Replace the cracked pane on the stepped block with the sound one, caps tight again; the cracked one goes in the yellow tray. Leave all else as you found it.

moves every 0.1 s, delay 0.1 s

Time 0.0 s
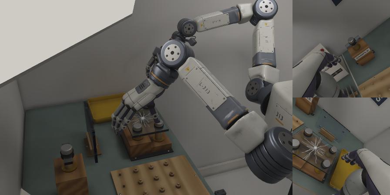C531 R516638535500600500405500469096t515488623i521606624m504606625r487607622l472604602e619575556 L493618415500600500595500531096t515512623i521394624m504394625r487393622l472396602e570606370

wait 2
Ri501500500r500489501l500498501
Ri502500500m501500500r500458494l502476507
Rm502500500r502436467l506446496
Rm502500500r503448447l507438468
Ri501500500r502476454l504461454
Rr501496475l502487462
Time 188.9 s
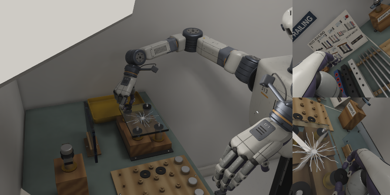C531 R479668518500600500455500410020t517522607i517570608m506544567r490541560l479540554e553616588 L552614364500600500595500531096t515512623i521394624m504394625r487393622l472396602e630612329

Ri501496498r500501499l500501499
hold
hold
R502497494500497500500
R506493486500495500500
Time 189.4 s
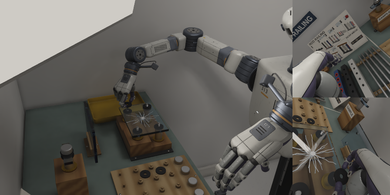C531 R479666516500600500457500410020t517522607i517570608m506544567r490541559l479541554e553616588 L552614364500600500595500531096t515512623i521394624m504394625r487393622l472396602e630612329

R514493470501492500500
R520497457501490500500e487491488
R525500448500489500500e484490485
R525500447499489500500
R526500447500488500500
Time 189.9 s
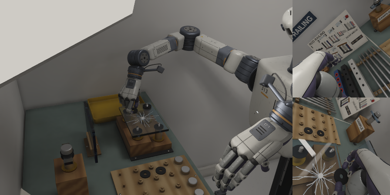C531 R488665497500600500471500404020t517522607i517570608m506544567r490541559l479541554e547612582 L552614364500600500595500531096t515512623i521394624m504394625r487393622l472396602e630612329

R526500447500488499500
R526500446500488499500e478490474
R526500446499489500500e478489471
R525499447499488500500e478489468
R526500447500488500500
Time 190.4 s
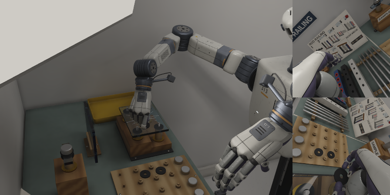C531 R501664472500600500491500400020t517522607i517570608m506544567r490541559l479541554e536608569 L552614364500600500595500531096t515512623i521394624m504394625r487393622l472396602e630612329

R525500447500488500500
R526501446500489500500
R525503447499488500500e480497457
R525509449499488500500e481500454
R521522455499487500500e483507457
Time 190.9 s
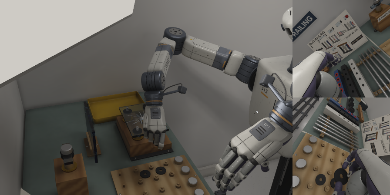C531 R513666447500600501511501401020t517522607i517570608m506544567r490541559l479541554e526606549 L552614364500600500595500531096t515512623i521394624m504394625r487393622l472396602e630612329

R517537463500487500500e485518463
R512548475500487500500e488527471
R508550484500489500500t498502499e491530478
R505544491499491500500e494528486
R503535494499494500500e496522489
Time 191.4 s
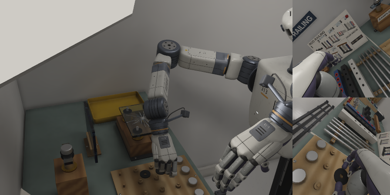C531 R519686435500600501530501405020t516522607i517570608m506544567r490541559l479541554e521617535 L552614364500600500595500530096t515512623i521394624m504394625r487393622l472396602e630612329

R502528497
R501524499500499500500
R499518500
R499512500t500501499i500497499
R500506500i500499500
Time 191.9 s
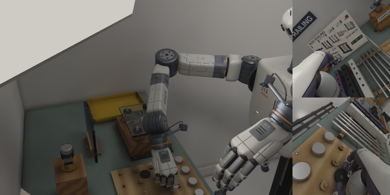C531 R519697434500600500532500405020t516522607i517570608m506544567r490541559l479541554e520624532 L552614364500600500595500531096t515512623i521394624m504394625r487393622l472396602e630612329

Rt500499500i500501500
Rt500496500i500503500
Rt498494501i500505500
Rt499493501i499509500m500500503r500500502l500500502
Ri498509501m500500505r500499505
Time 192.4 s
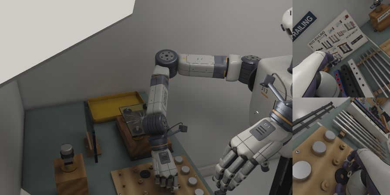C531 R519697434500600500532500405026t514518607i517575607m506544567r490541560l478541554e520624532 L552614364500600500595500531096t515512623i521394624m504394625r487393622l472396602e630612329

Ri498508500m500500506l501498503
Rt501497500r500499504l501498503
Rt502498500m500500503l500498503
Ri500499500r500500502l500500502
Ri500496500l500500502
hold
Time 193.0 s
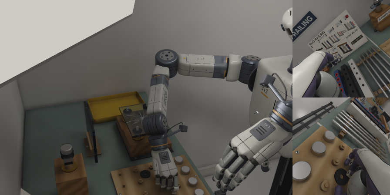C531 R519697433500600500532500405032t515515607i515582607m506543574r490540566l479539559e520624532 L552614364500600500595500531096t515512623i521394624m504394625r487393622l472396602e630612329

hold
R500492501t502498499i500499500
R500481502
R499465504500503500500t501500500e502479508
R499455507500507500500t499501500e505468515
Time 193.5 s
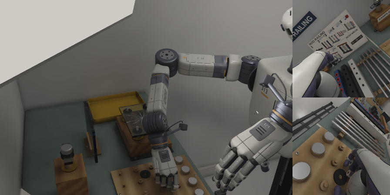C531 R519691434500600501532500405031t517515607i516578607m506543574r490540566l479539560e520621534 L552614364500600500595500530096t515512623i521394624m504394625r487393622l472396602e630612329

R497445512500510500500e508462521
R497444518500512500500e511465526
R493449530500514500500e515471536
R491461543500515500500e520478546
R489477554500514500500e524489554
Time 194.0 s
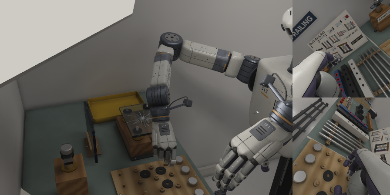C531 R517668443500600500514500401031t516515607i516578607m506543574r490540566l479539560e526605549 L552614364500600500595500531096t515512623i521394624m504394625r487393622l472396602e630612329

R488490559500513499500e527498556
R487498562500513499500e529506553
R487500562501513500500e532510552
R487500562501512500500e535513550
R487500562501512500500e536516545
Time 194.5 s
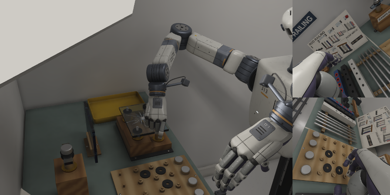C531 R511664472500600500492500400031t516515607i516578607m506543574r490540566l479539560e541608575 L552614364500600500595500531096t515512623i521394624m504394625r487393622l472396602e630612329

R487500562500512500500e539516542
R487501562500512500500e540518538
R487501562500512500500e540518533
R487501562501513500500
R487501562501513500500
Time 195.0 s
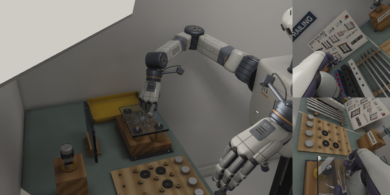C531 R505664502500600499472499404031t516515607i516578607m506543574r490540566l479539560e560616593 L552614364500600500595500531096t515512623i521394624m504394625r487393622l472396602e630612329

R488501558501512500500
R490504547501509500500
R493505532500506500500
R496505516500503500500
hold
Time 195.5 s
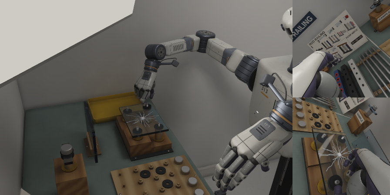C531 R500666524500600500457500410031t516515607i516578607m506543574r490540566l479539560e571623599 L552614364500600500595500531096t515512623i521394624m504394625r487393622l472396602e630612329

hold
hold
R500506499
R500511499
R501515500501500499500
R501515500
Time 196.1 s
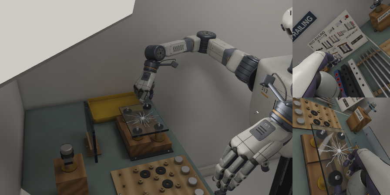C531 R500669525500600500456500410031t516515607i516578607m506543574r490540566l479539560e571623599 L552614364500600500595500531096t515512623i521394624m504394625r487393622l472396602e630612329

R500513500
R500510500
hold
hold
Rt501504499i501494500
